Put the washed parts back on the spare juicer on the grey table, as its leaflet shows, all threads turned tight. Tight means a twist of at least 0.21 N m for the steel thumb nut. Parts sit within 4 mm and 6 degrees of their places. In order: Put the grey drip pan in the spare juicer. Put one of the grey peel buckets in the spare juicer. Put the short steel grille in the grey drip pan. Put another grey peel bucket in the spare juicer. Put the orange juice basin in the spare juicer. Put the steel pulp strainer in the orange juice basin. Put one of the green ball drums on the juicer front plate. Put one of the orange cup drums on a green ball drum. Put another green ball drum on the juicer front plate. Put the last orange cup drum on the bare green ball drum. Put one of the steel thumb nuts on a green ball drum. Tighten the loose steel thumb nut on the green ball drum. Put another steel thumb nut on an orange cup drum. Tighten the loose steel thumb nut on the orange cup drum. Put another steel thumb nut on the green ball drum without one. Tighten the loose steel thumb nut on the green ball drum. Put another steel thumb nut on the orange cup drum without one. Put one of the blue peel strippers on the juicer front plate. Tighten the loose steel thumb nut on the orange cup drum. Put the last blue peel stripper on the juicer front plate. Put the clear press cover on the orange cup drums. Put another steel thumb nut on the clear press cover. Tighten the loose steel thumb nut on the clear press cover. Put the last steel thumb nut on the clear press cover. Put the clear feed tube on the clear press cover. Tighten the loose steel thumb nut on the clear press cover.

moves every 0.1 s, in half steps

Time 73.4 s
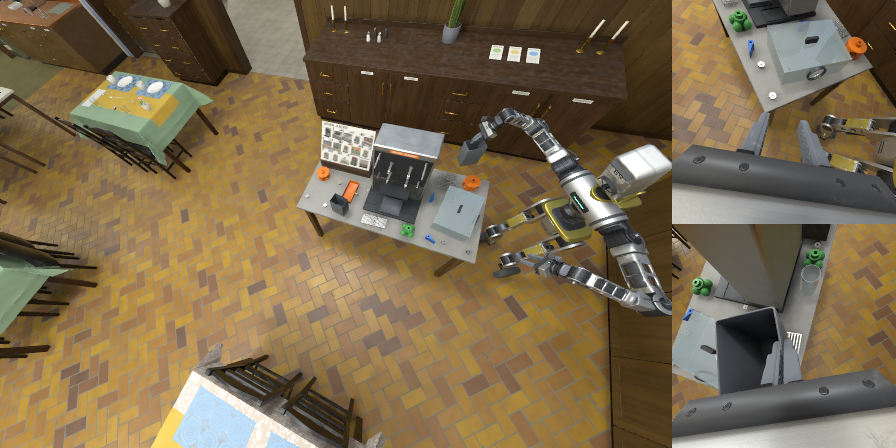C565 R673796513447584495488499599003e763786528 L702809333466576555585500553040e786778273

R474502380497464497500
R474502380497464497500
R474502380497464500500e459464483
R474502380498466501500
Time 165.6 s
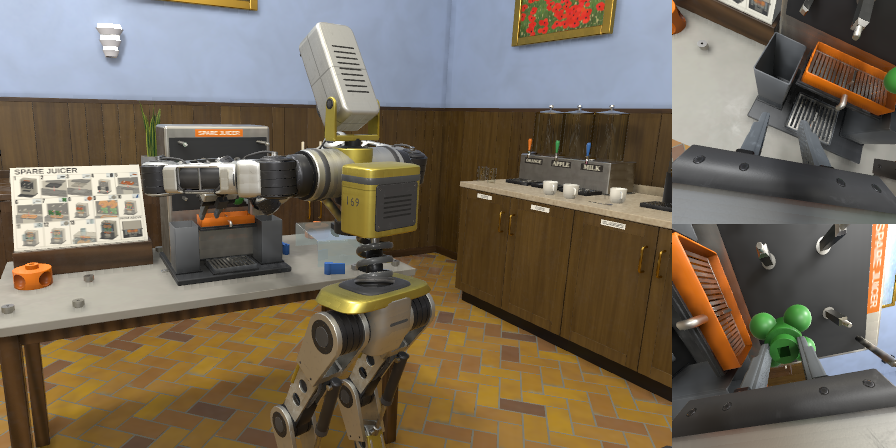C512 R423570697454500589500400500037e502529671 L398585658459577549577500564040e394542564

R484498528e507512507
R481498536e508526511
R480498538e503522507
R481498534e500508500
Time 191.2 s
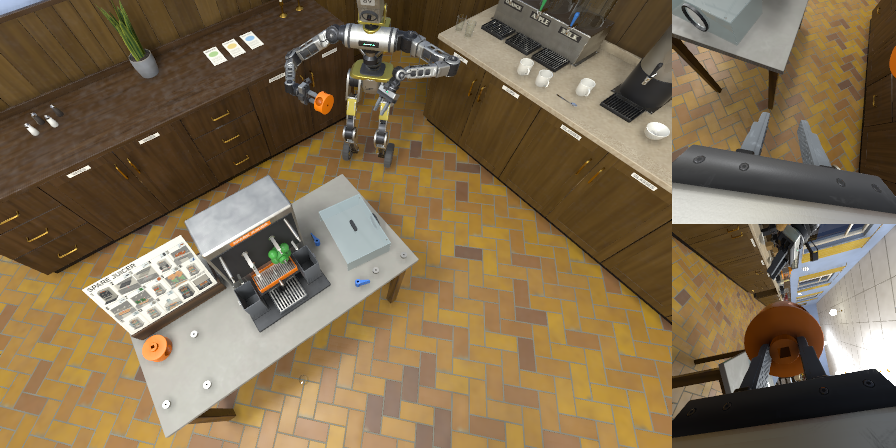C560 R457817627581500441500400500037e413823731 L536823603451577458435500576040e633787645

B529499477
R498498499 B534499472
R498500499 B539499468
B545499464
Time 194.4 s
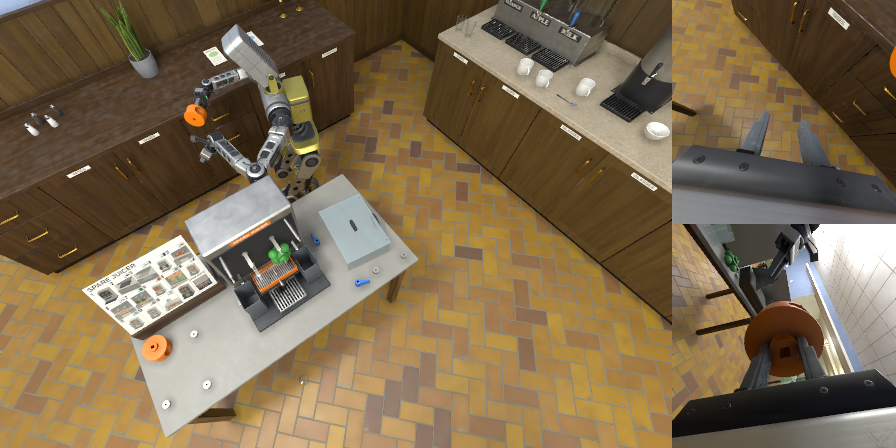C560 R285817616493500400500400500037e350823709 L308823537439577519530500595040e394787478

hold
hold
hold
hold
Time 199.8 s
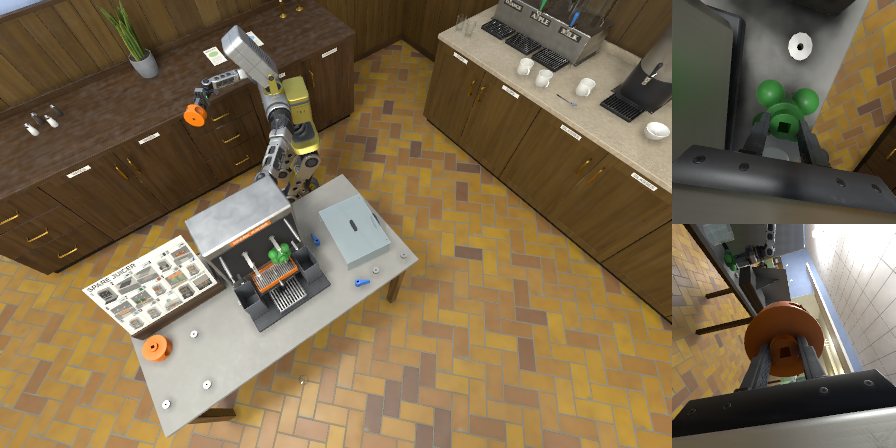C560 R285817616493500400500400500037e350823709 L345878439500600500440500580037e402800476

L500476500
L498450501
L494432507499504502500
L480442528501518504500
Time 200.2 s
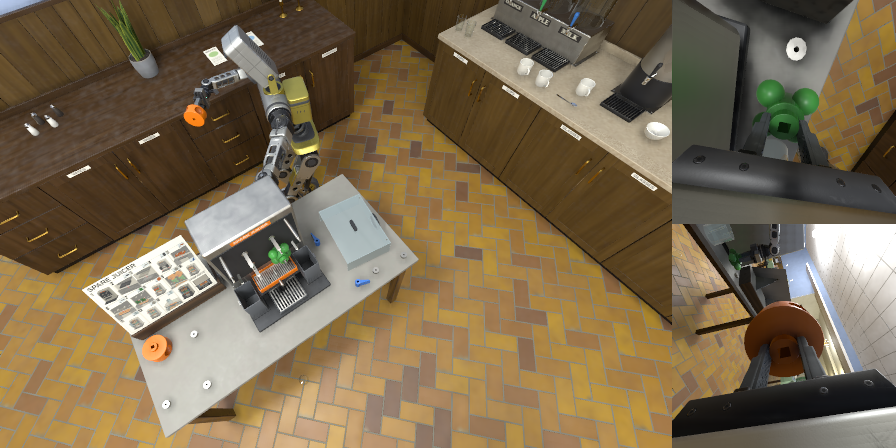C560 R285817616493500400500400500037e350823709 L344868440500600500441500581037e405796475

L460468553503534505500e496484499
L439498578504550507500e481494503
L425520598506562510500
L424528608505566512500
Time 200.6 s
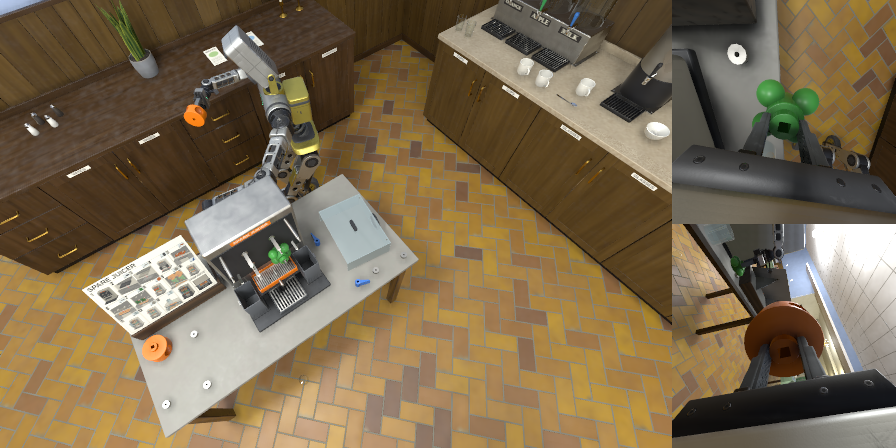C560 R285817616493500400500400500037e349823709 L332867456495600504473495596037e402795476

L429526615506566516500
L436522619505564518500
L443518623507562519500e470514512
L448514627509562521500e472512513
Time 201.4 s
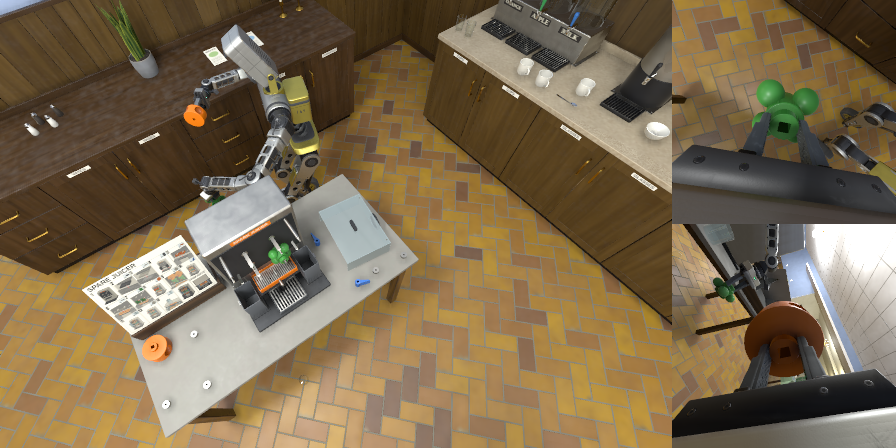C560 R285817616493500400500400500037e350823709 L308873511475593528566495575037e390803481

L473478636510556538500
L478466633511554544500
L485452631511550551500e496512505
L489438622511546559500e501508502
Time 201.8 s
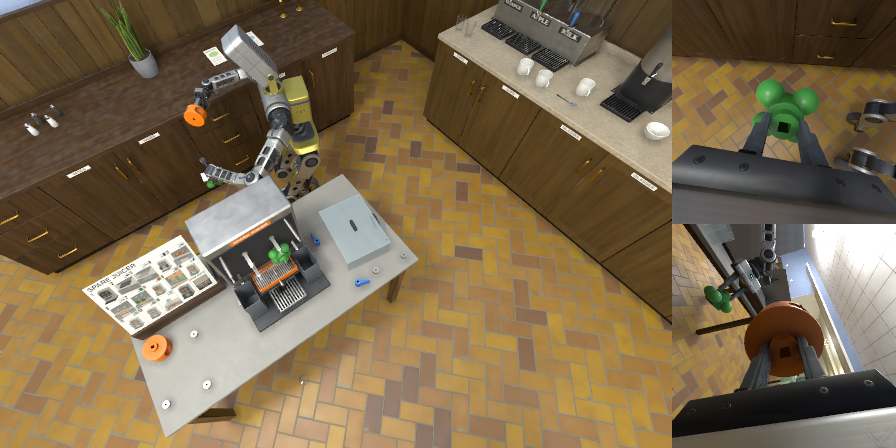C560 R285817616493500400500400500037e350823709 L303866541461579547589518543037e387807483

L492424610509542565500
L498412589506534568500
L503404565502524573500
L507400533498512574500
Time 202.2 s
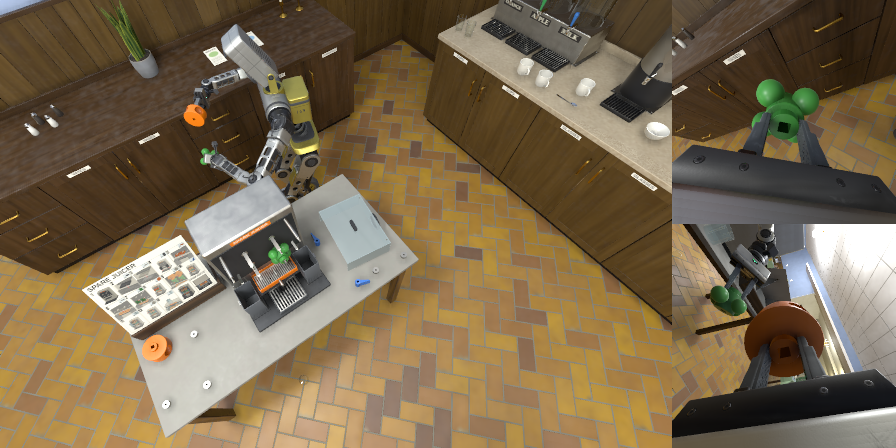C560 R285817616493500400500400500037e350822709 L302848561441552562576562521037e390809483

L513402506496502574500
L520412481490492568500
L524424459485484560500
L528432437481474555500
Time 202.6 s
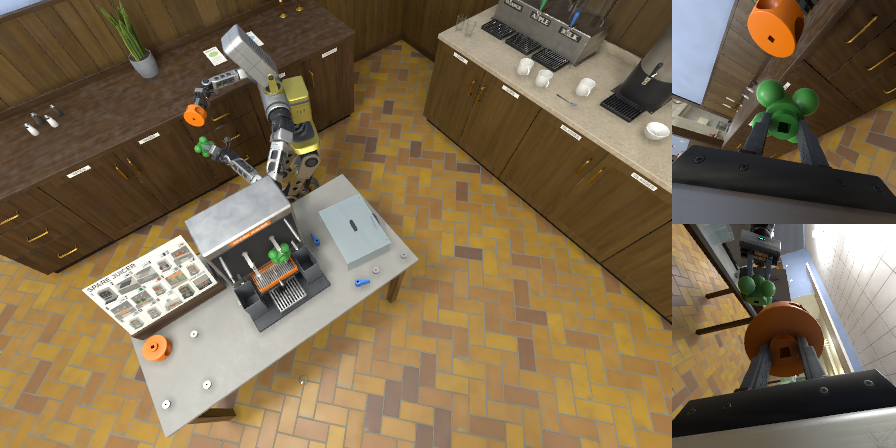C560 R285817616493500400500400500037e350822709 L306829558420521556535592517037e406818481

L535442420474466549500e600546513
L537452419474466541500e592528513
L530464436479472530500e570520515
L518480457485480517500
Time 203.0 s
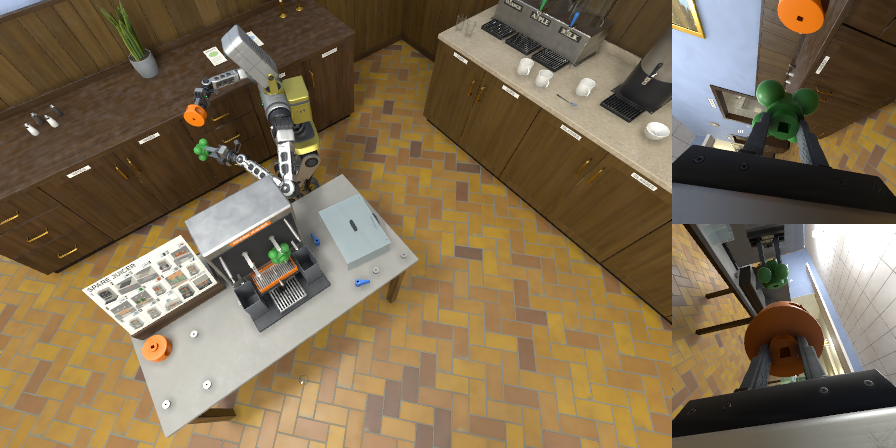C560 R285817616493500400500400500037e350823709 L314818542406502534504600503037e425825484

L505492481493490509500
L500498494
hold
hold
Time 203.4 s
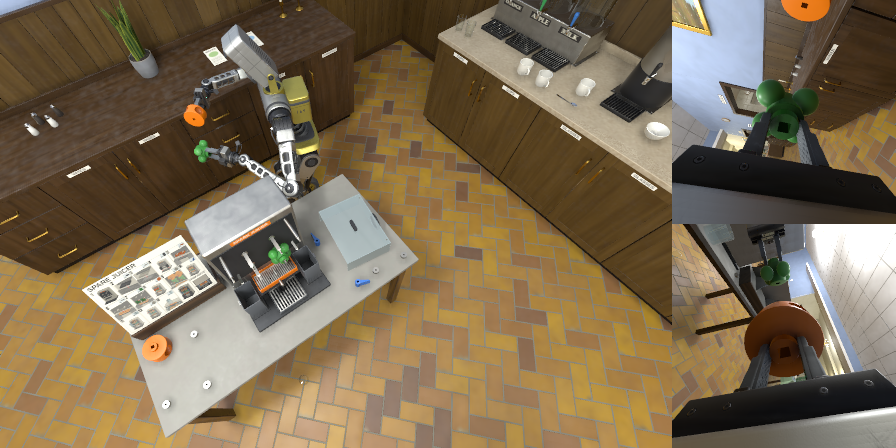C560 R285817616493500400500400500037e350823709 L315817540405500530500600500037e428826485

B498500503
B494500515
B489500531
R502498499 B483499547
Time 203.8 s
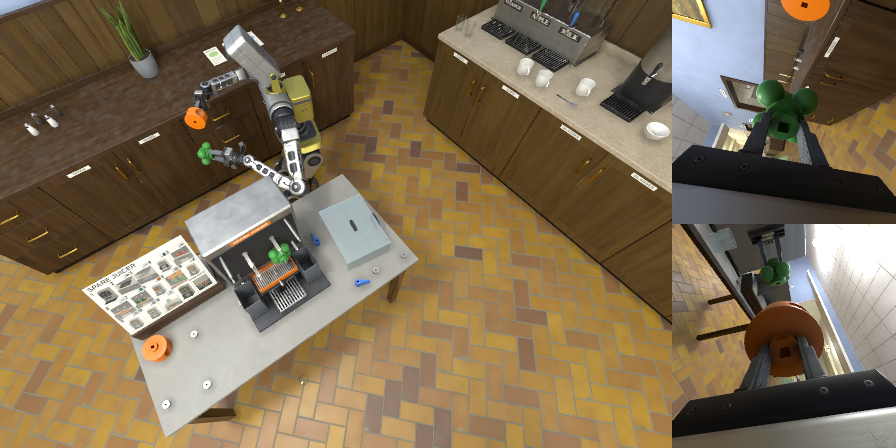C560 R288817608500500400500400500037e347823707 L322817535403500524500600500037e436826487

R501498496 L502498499 B479499558
B476499564
B476499564
L502500501 B478498560
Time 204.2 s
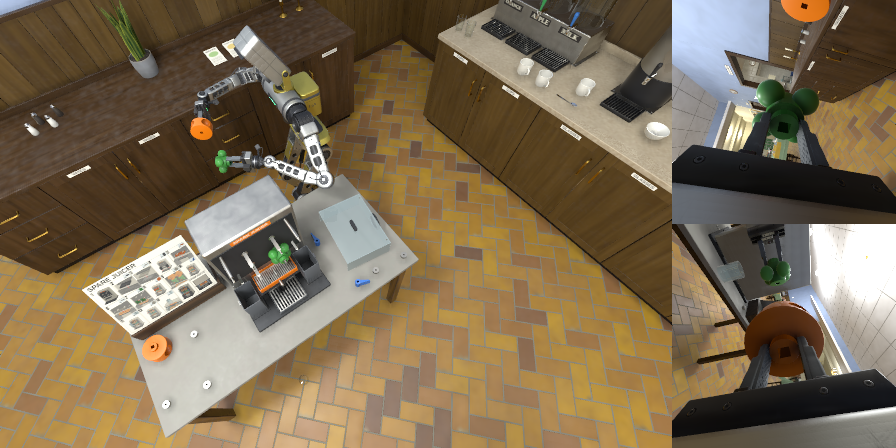C560 R299817587519500402500400500037e338823696 L348817522400500504500600501037e467826497

B482499551
B486499538
L498498499 B492500521
R499498504 L498498501
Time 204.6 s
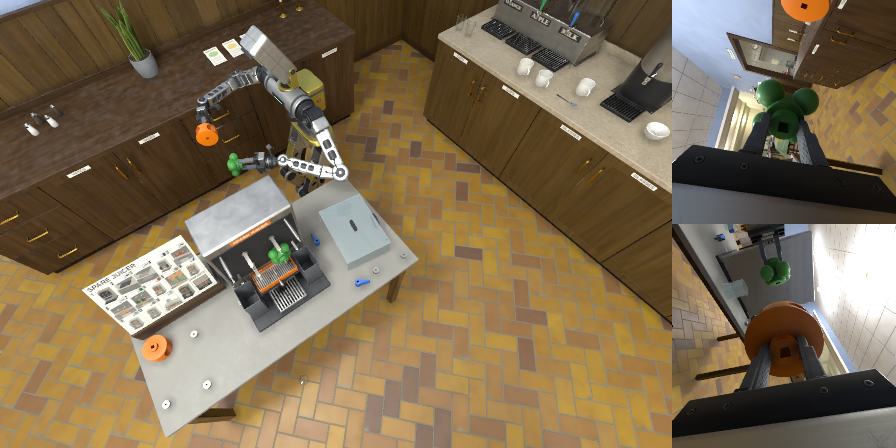C560 R307817578529500404500400500037e334823689 L361817518400500495500600501037e486826506

L496500501 B497500496
R499500502 B493500492
B488500489
B484500485
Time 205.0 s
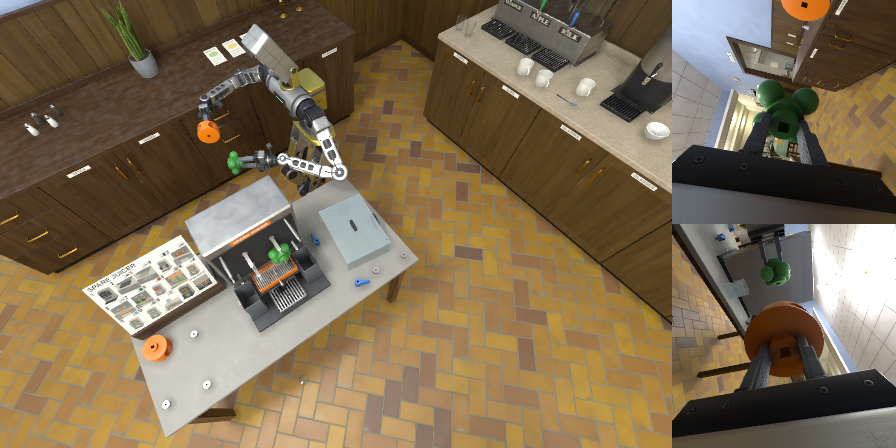C560 R308817584526500403500400500037e338823693 L361817522400500497500600501037e485826507

B480500481
B476501478
L501498502 B472501475
B468501471
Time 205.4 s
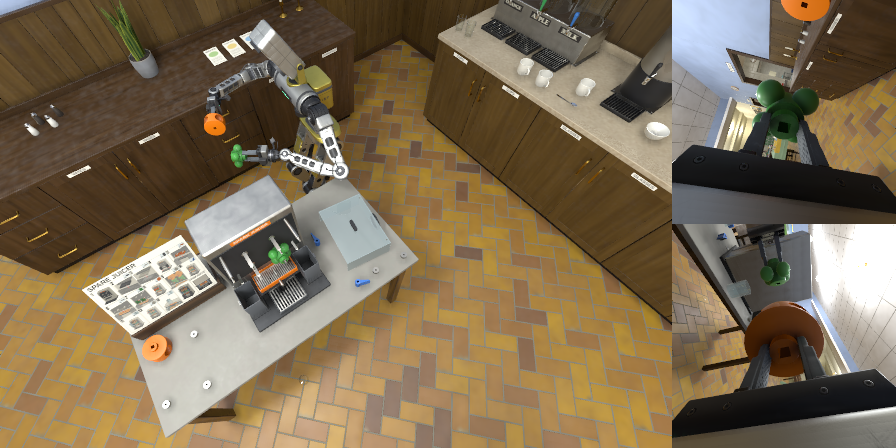C560 R316817600519500402500400500037e352823705 L364818534400500505500600501037e487826509

L499498502 B464501467
R501498502 B461501463
B458501460
B454502457
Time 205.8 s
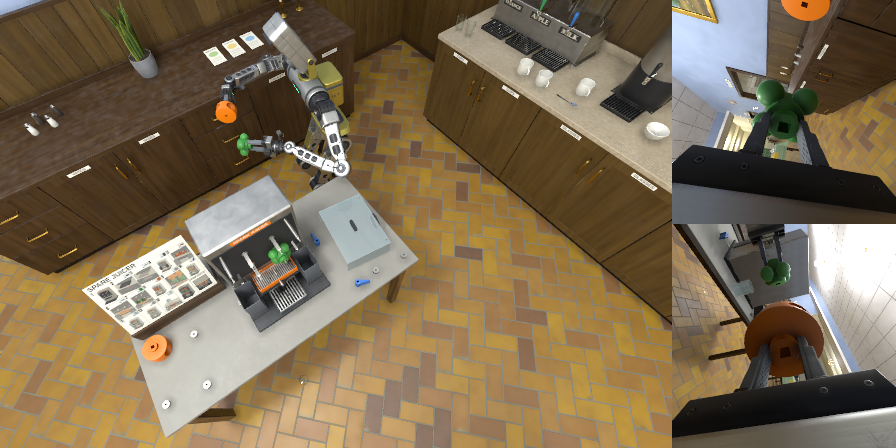C560 R329817623507500400500400500037e377823723 L369818552401500516500600501037e488826513

B451502454
B448503451
R500498500 B445503448
B442503446
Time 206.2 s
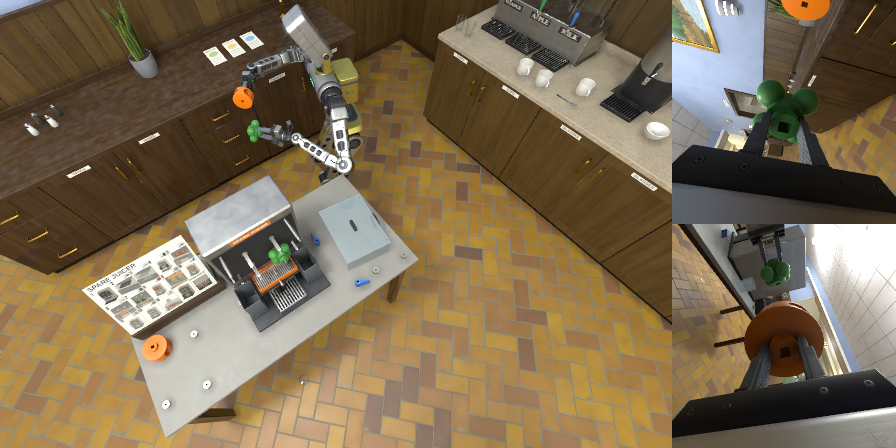C560 R352817652492500400500400500037e413823742 L380818575405500531500600501037e492826518

B440503444
B438503441
L500498500 B436503439
B433504437
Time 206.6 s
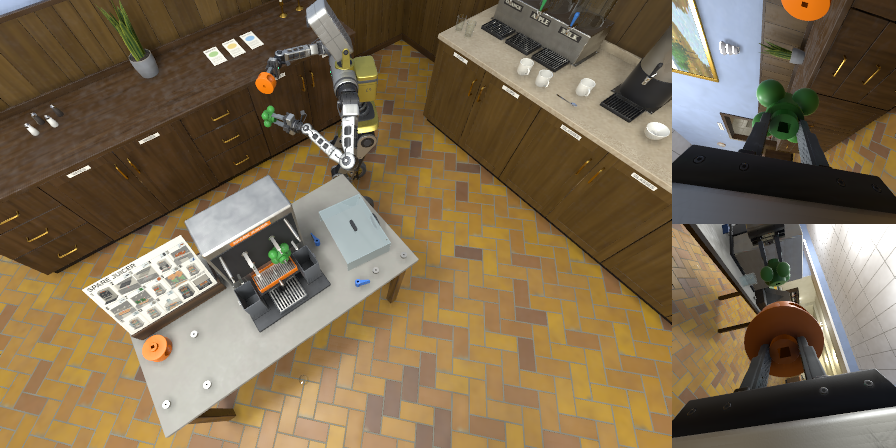C560 R384817681474500404500400500037e459823758 L398817600412500548500600500037e497826524

L502498501 B431504436
B430504435
R500498500 B429505433
R500498500 B428505432
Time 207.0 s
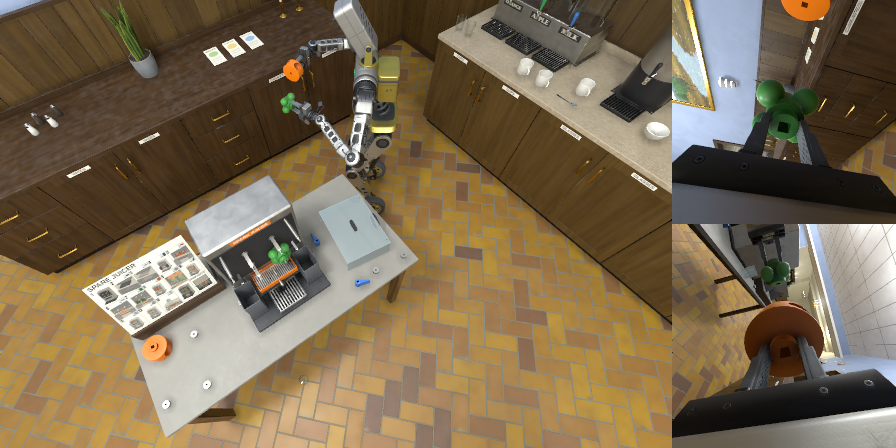C560 R425817705454500411500400500037e514823765 L423817624424500565501600500037e504826528

B427505431
B426504431
B426504430
B426505430
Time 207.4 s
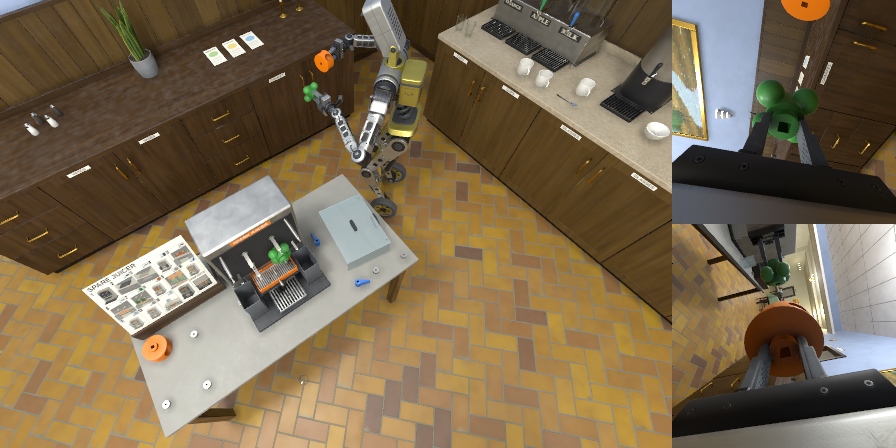C560 R473817721436500423500400500037e573823761 L453817642440500580501600500037e512826532

B426505430
B426505430
B426505431
B427505432
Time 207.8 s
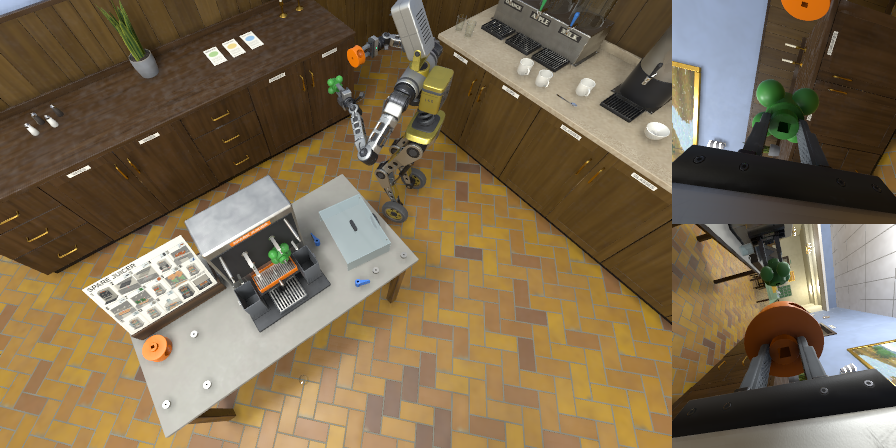C560 R523817726421500438500400500037e629823744 L487817654458500591501600500037e521826533

B428504433
B430504434
B431504435
B433504436
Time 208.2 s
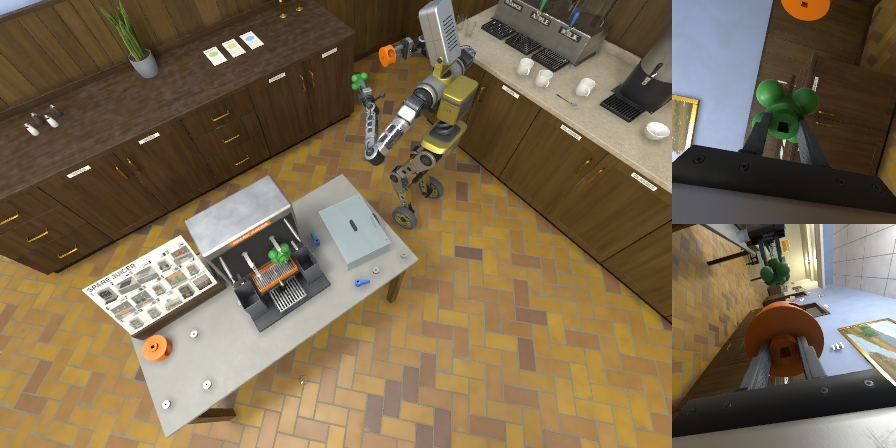C560 R571817721411500455500400500037e678823717 L520817658477500597501600500037e529826532

B435504438
B437504440
B438503443
B441502445
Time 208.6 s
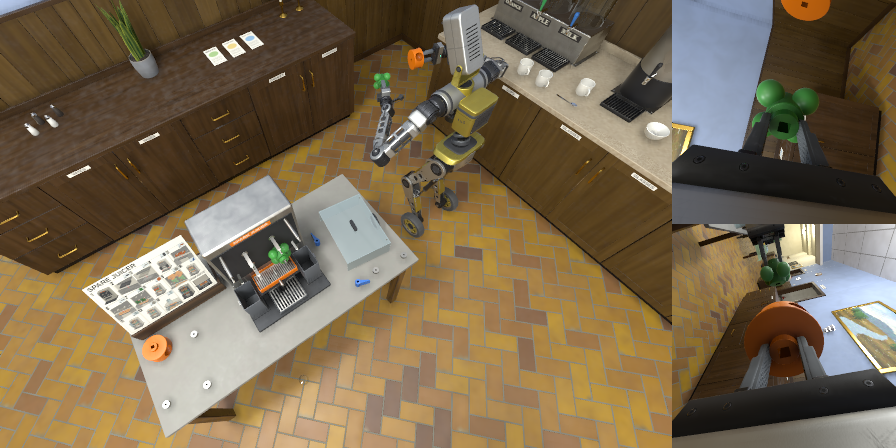C560 R612817709404500472500400500037e717823684 L550817655495500600501600500037e537826531

B444502447
B447503450
B450503453
B453502455
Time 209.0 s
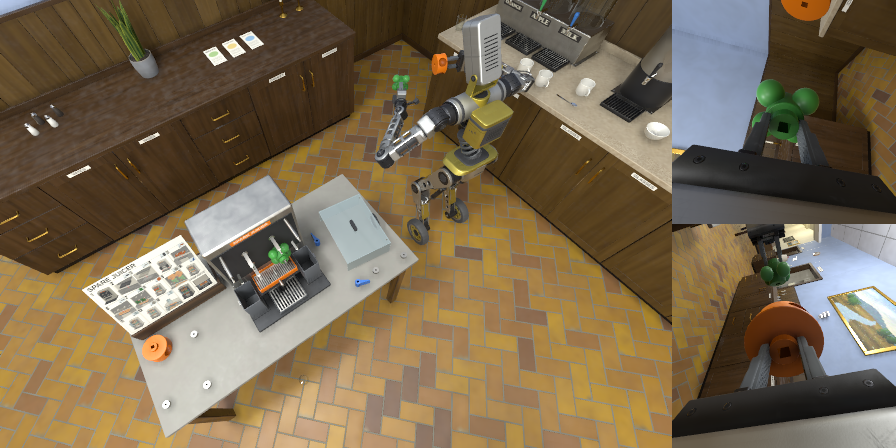C560 R643817693401500487500400500037e745823652 L575817649510500599501600500037e542826528

B456501458
B459501462
R498498499 L498500499 B463501466
B467501469
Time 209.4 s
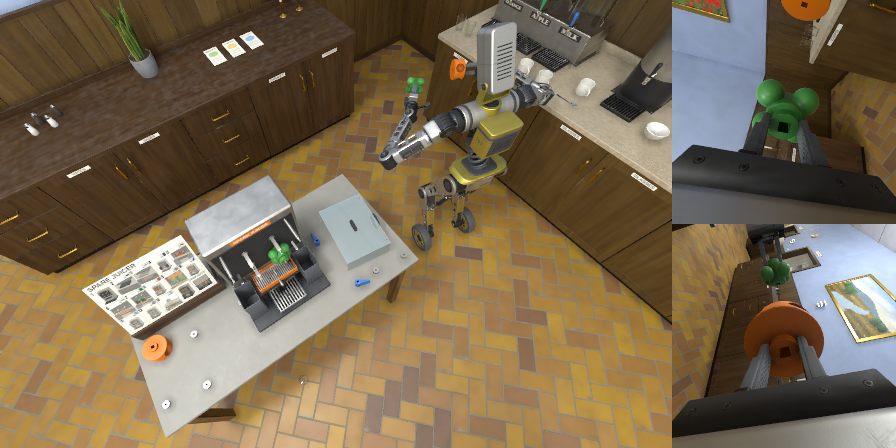C560 R666817678400500499500400500037e762823624 L592817642522500598501600500037e547826525

B470501472
R498500499 B474501476
B478500480
L498498499 B483500483
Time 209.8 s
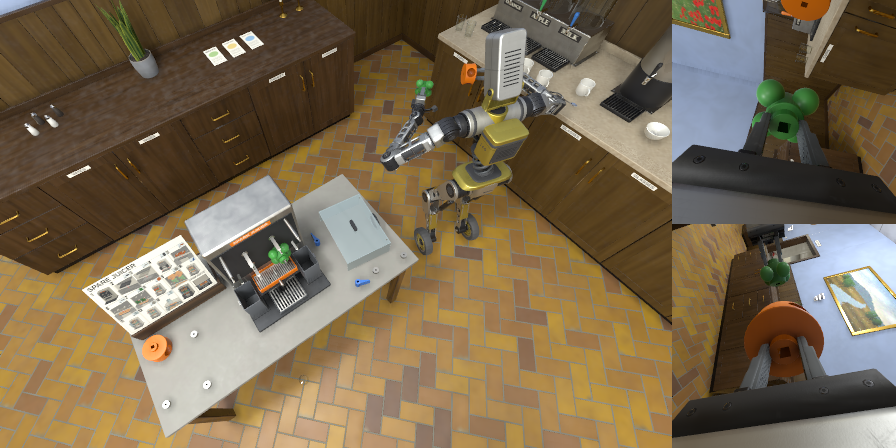C560 R678817667400500506500400500037e772823605 L603817637529500596500600500037e549826523

R498500501 B487500487
B491500491
B494500495
hold
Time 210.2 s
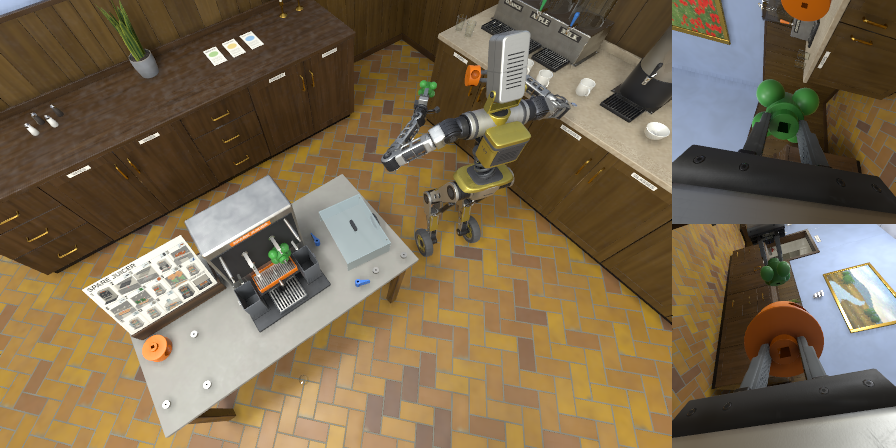C560 R682817663400500508500400500037e775823598 L606817635531500595500600500037e550826523

B496500498
R500498500 B491500495
B485500491
B480500487
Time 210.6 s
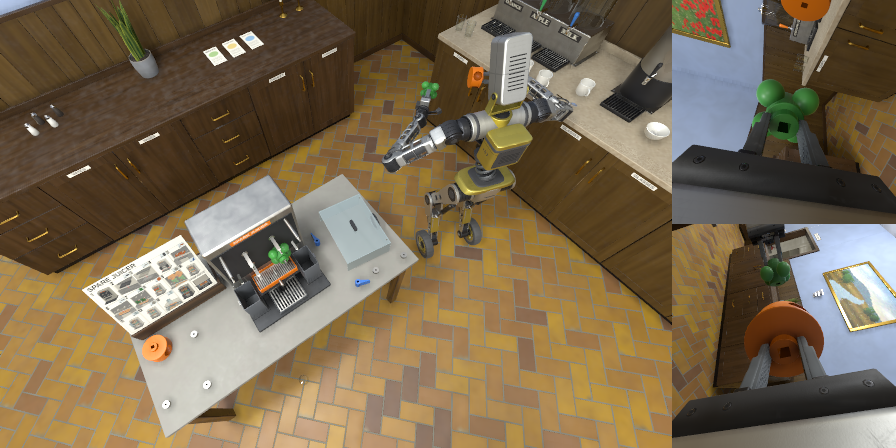C560 R686817659401500510500400500037e777823593 L609817632533500594500600500037e551826521

B475500484
B470501482
B465501479
R501498498 B461501476
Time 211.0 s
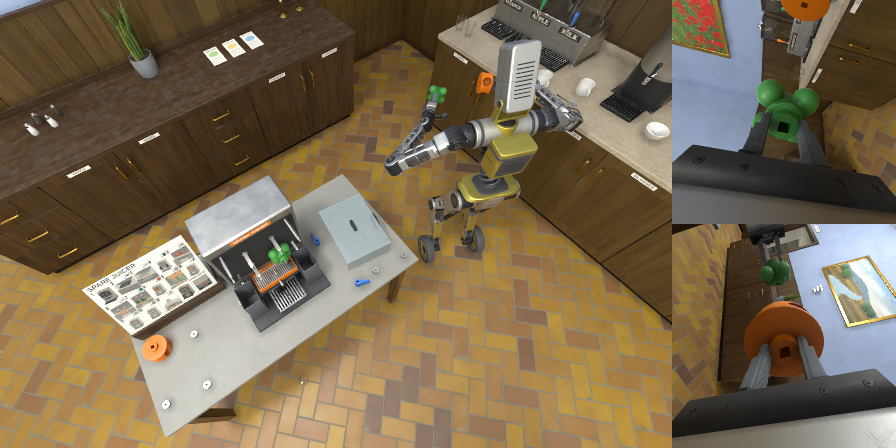C560 R697817644401500516500400500037e783823574 L619817622538500592500600500037e553826515

R502498499 B456501473
B452501470
L501498498 B448501468
B445502466
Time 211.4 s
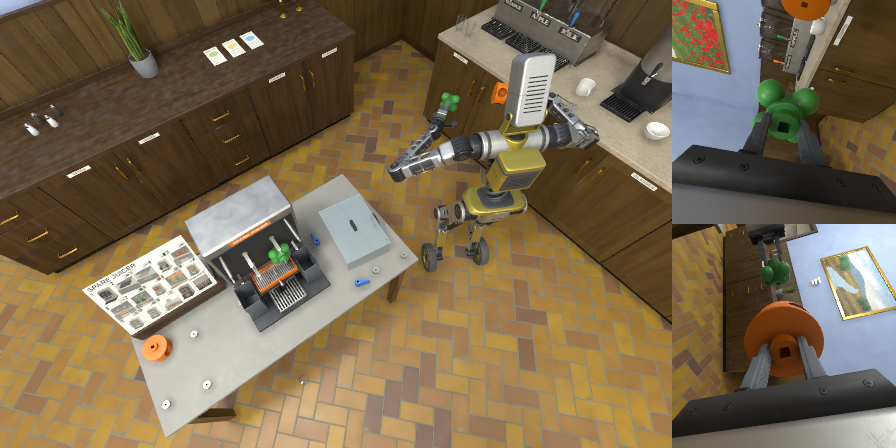C560 R713817620403500525500400500037e791823544 L632817605547500588500600499037e557826505

B442502464
B438502462
B435502461
L501498498 B433503459
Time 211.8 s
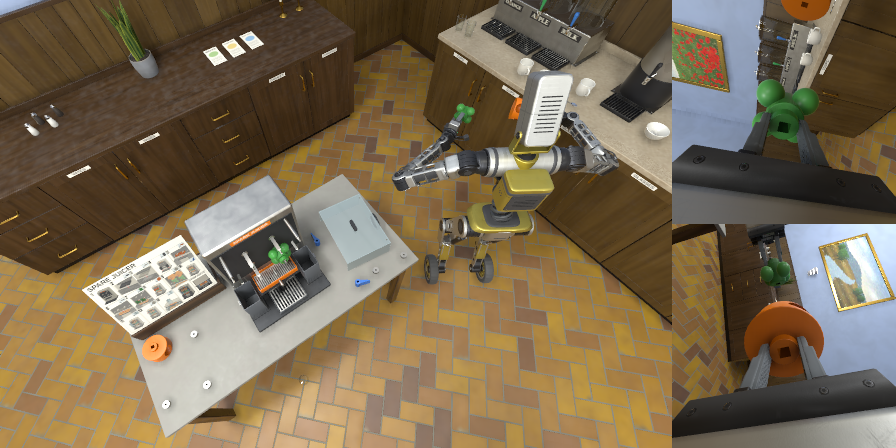C560 R728817587407500536500400500037e798823503 L647817582557500582500600500037e561826492

B432503457
B430503456
B428503456
B427503456
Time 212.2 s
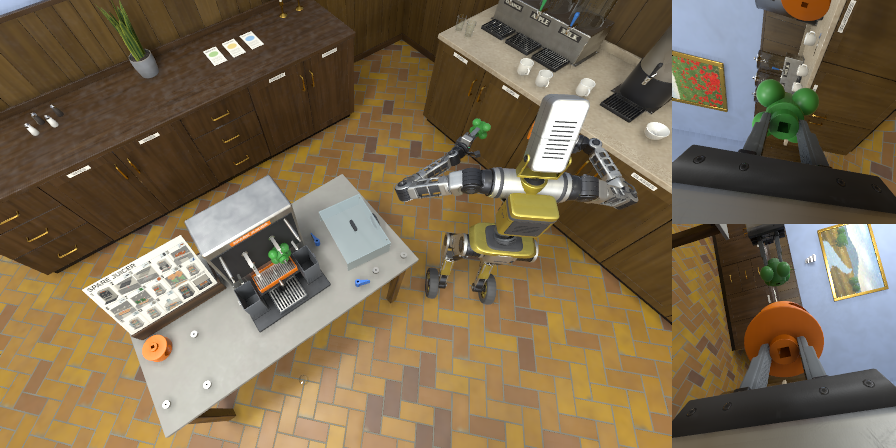C560 R742817548413500549500400500037e799823456 L661817554568500574500600499037e563826477

B427503455
B427503455
B427503455
B428503456
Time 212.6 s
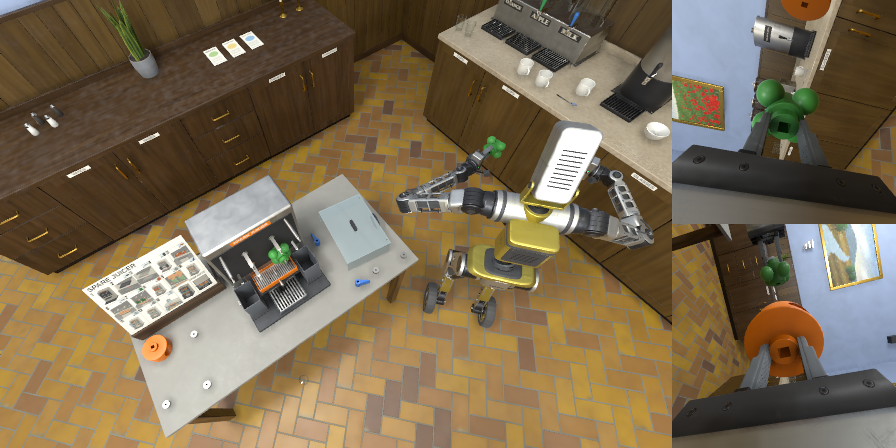C560 R750817506420500560500400500037e793823407 L670817523577500564500600499037e562826461

B429503456
B430503457
B432503458
B435502459
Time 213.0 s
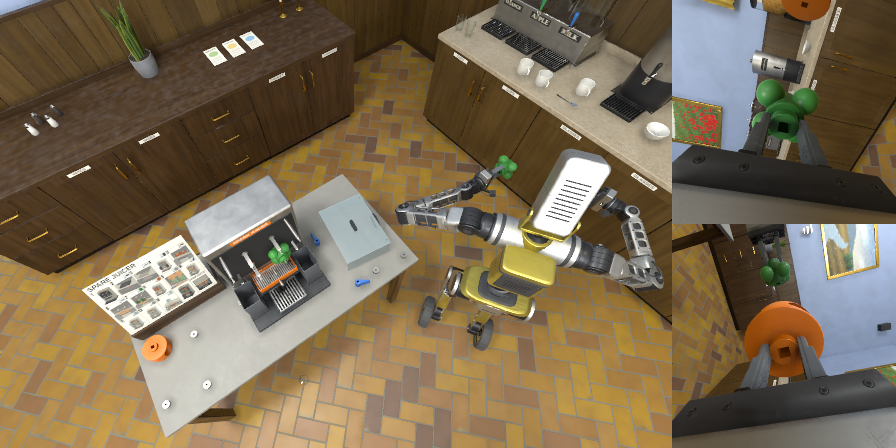C560 R752817466429500570500400500037e782823361 L675817493585500553500600499037e560826445

B437502461
B439502463
B443502465
B447502467
